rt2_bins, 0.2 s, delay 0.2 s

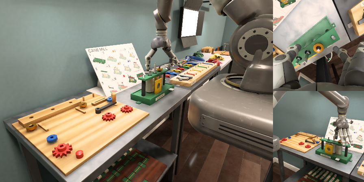R 546 -313 159, 0 0 -100, -58 -82 0, 108, tips 0 -71 176, 30 125 157, 0 60 178, -30 120 161. Base. Camera 26 496 384, 61 -70 -37, -75 -66 0

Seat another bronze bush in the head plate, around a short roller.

0 128 128 128 128 128 128 125 128 132 128 128 128 128 128 122 122 128 128 128 128 128 128
